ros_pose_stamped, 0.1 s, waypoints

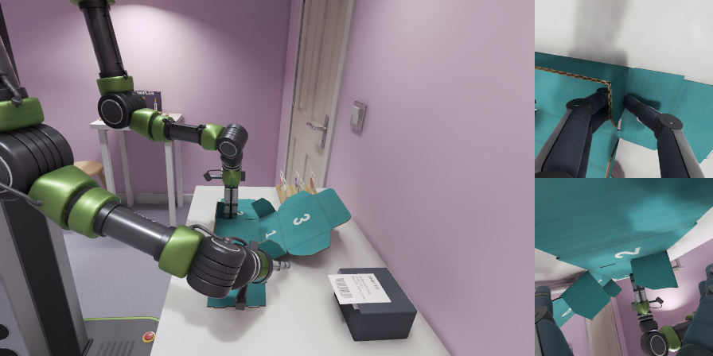R 488 -144 856, -8 83 -55, -99 2 16, 126, tips 0 -102 128, 12 103 128, -12 101 130. L 455 97 842, 0 -28 -96, -1 96 -28, 0, tips 0 6 143, 12 -8 146, -12 -7 146. Base. Camera 455 -699 1304, 12 91 -39, 99 -10 7
right_pose: {position: {x: 0.4877, y: -0.1439, z: 0.8560}, orientation: {x: -0.590, y: 0.655, z: 0.378, w: 0.283}}
right_gripper: {position: 0.1261}
right_thumb: {thumb_x: 0.0000, thumb_y: -0.1021, thumb_z: 0.1275}
right_index: {index_x: 0.0115, index_y: 0.1027, index_z: 0.1284}
right_middle: {middle_x: -0.0115, middle_y: 0.1008, middle_z: 0.1296}
left_pose: {position: {x: 0.4547, y: 0.0972, z: 0.8420}, orientation: {x: 0.004, y: -0.990, z: 0.139, w: 0.000}}
left_gripper: {position: 0.0000}
left_thumb: {thumb_x: 0.0000, thumb_y: 0.0056, thumb_z: 0.1431}
left_index: {index_x: 0.0115, index_y: -0.0078, index_z: 0.1458}
left_middle: {middle_x: -0.0115, middle_y: -0.0075, middle_z: 0.1462}
base: {forward: 0.0000, left: 0.0000, turn_left: 0.000}

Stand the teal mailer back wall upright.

right_pose: {position: {x: 0.4876, y: -0.1057, z: 0.8440}, orientation: {x: -0.587, y: 0.658, z: 0.384, w: 0.274}}
right_index: {index_x: 0.0115, index_y: 0.1021, index_z: 0.1284}
right_middle: {middle_x: -0.0115, middle_y: 0.1021, middle_z: 0.1284}
left_pose: {position: {x: 0.4558, y: 0.0976, z: 0.8383}, orientation: {x: 0.004, y: -0.990, z: 0.141, w: -0.005}}
left_thumb: {thumb_x: 0.0000, thumb_y: -0.0146, thumb_z: 0.1329}
left_index: {index_x: 0.0115, index_y: 0.0180, index_z: 0.1318}
left_middle: {middle_x: -0.0115, middle_y: 0.0195, middle_z: 0.1292}
base: {forward: -0.0001, left: 0.0004, turn_left: 0.000}
